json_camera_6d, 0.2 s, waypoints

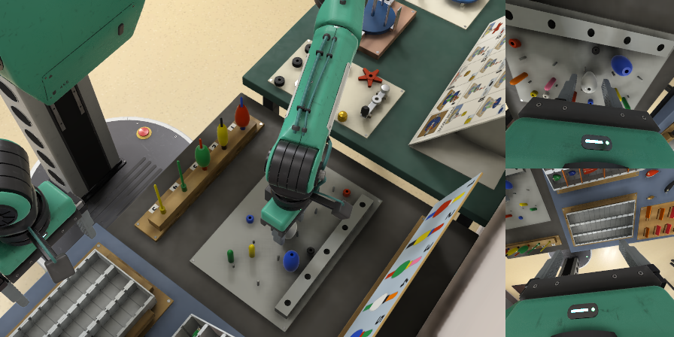R -262 124 791, 1 52 85, -61 68 -41, 110. L 66 107 1104, 2 53 85, -61 68 -41, 49. Base. Camera 1797, -2 -53 -85
{"right": {"position": [-0.262, 0.124, 0.791], "rotation": [0.792, 0.514, -0.330, -0.611, 0.679, -0.408], "gripper": 0.110}, "left": {"position": [0.066, 0.107, 1.104], "rotation": [0.793, 0.512, -0.330, -0.609, 0.680, -0.408], "gripper": 0.049}, "base": [0.000, 0.000, 0.000]}

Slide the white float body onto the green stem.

{"right": {"position": [-0.262, 0.124, 0.791], "rotation": [0.792, 0.514, -0.330, -0.611, 0.678, -0.409], "gripper": 0.110}, "left": {"position": [0.067, 0.107, 1.104], "rotation": [0.793, 0.512, -0.330, -0.609, 0.680, -0.409], "gripper": 0.009}, "base": [0.000, 0.000, 0.000]}
